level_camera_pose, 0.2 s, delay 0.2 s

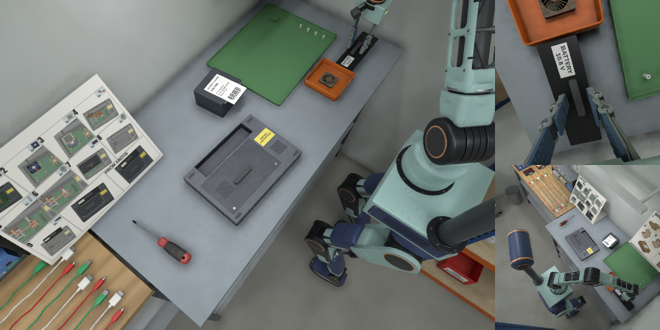R 398 834 903, 0 100 -1, -79 1 61, 36. Base. Camera 884, 0 89 45, 100 0 0
R600709476500600499421501561036 B500500500

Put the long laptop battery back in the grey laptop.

R600709476500600500421500561000
